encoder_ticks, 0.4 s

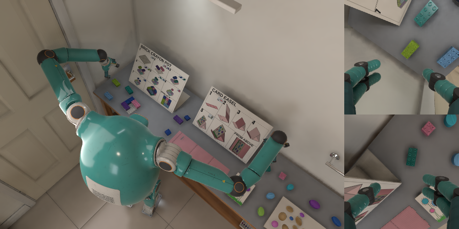R joints -1 77 31 80 73 -98 133, 320 -688 955, 13 -6 -99, -87 -49 -8, 66, tips 0 -42 146, 12 41 147, -12 41 147. L joints 115 83 -122 107 84 -49 56, 510 382 941, 34 9 -94, -93 -12 -35, 66, tips 0 42 145, 12 -41 147, -12 -41 146. Torso joints 475. Base. Camera -409 -406 2281, 49 18 -85, 38 -92 2
2033,2927,2401,2960,2875,929,3565,66,0,-42,146,12,41,147,-12,41,147,3360,2996,656,3264,3009,1488,2685,66,0,42,145,12,-41,147,-12,-41,146,475,0,0,2048

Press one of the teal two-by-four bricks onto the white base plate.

2211,2888,2203,2671,2808,996,3494,67,0,-42,146,12,41,147,-12,41,147,3360,2996,656,3264,3009,1489,2684,67,0,42,145,12,-41,147,-12,-42,146,475,0,0,2048
